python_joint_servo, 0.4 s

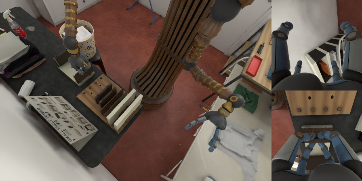R joints 32 88 -126 83 92 -53 83, 720 -220 885, 0 0 -100, 85 -53 0, 20, tips 0 -20 179, 19 -2 177, -1 20 178, -21 2 178. L joints 26 -8 49 123 54 -86 -21, 380 663 1000, 81 14 -57, -40 -59 -71, 195, tips 0 110 179, 110 0 179, 0 -110 179, -110 0 179. Torso joints 478. Base. Camera 823 462 1803, -34 -29 -90, -80 60 10
right.servo_j([0.567, 1.530, -2.206, 1.450, 1.613, -0.934, 1.445])
right.gripper.move(0.020)
right.move_thumb(0.000, -0.020, 0.179)
right.move_index(0.019, -0.002, 0.177)
right.move_middle(-0.001, 0.020, 0.178)
right.move_ring(-0.021, 0.002, 0.178)
left.servo_j([0.459, -0.134, 0.862, 2.140, 0.934, -1.495, -0.374])
left.gripper.move(0.195)
left.move_thumb(0.000, 0.110, 0.179)
left.move_index(0.110, 0.000, 0.179)
left.move_middle(0.000, -0.110, 0.179)
left.move_ring(-0.110, 0.000, 0.179)
torso.move(0.478)
base.move(0.000, 0.000, 0.000)

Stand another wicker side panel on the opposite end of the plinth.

right.servo_j([0.562, 1.510, -2.210, 1.432, 1.601, -0.927, 1.442])
right.gripper.move(0.006)
right.move_thumb(0.000, -0.010, 0.173)
right.move_index(0.010, 0.005, 0.173)
right.move_middle(0.006, 0.005, 0.169)
right.move_ring(-0.007, -0.008, 0.171)
